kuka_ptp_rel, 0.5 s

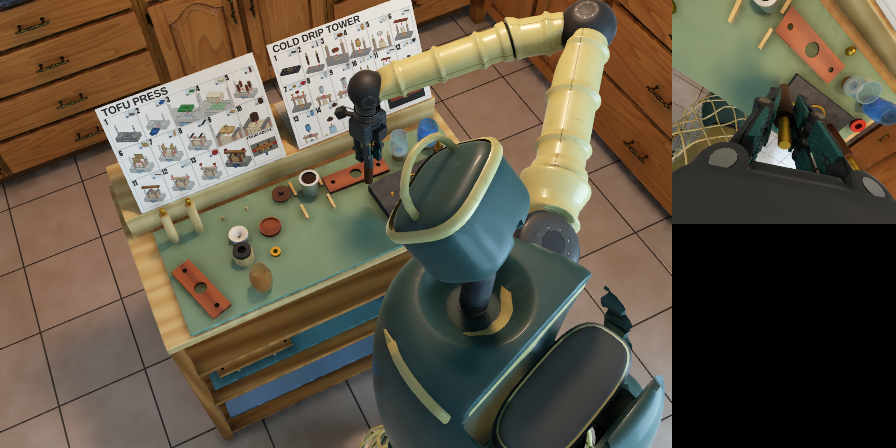R joints 117 66 53 122 93 74 -129, 602 -342 220, 0 1 -100, 3 -100 -1, 20. Torso joints 727. Base. Camera -193 465 1627, 42 -36 -83, -71 -70 -6

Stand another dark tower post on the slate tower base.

PTP_REL {A1 1.47, A2 6.58, A3 -1.86, A4 2.98, A5 -2.70, A6 1.52, A7 -10.63}
GRIP(9.4)
